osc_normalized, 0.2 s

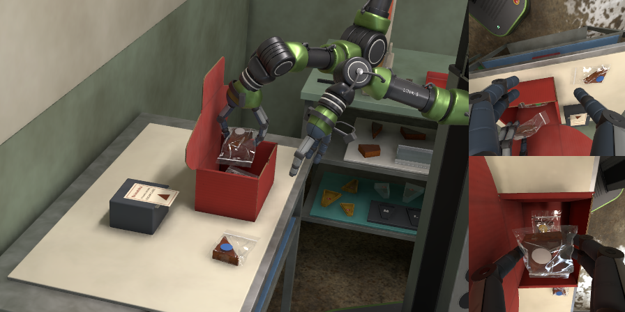R 551 -32 1019, -2 0 -100, -90 43 2, 59, tips 0 -38 146, 12 38 146, -12 37 146. L 457 168 1040, 21 -16 -96, 72 70 5, 86, tips 0 52 146, 12 -51 146, -12 -51 147. Base. Camera 1074 1659 1849, -26 -86 -45, -96 26 6

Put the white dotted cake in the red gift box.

[0.004, 0.002, 0.000, -0.002, 0.000, 0.005, 0.31, 0.000, 0.000, 0.000, 0.000, 0.000, 0.000, 0.000, 0.000, 0.000, 0.000, 0.000, 0.000, 0.000, 0.000, 0.000, -0.37, 0.000, 0.000, 0.000, 0.000, 0.000, 0.000, 0.000, 0.000, 0.000, 0.000, 0.000, 0.000]
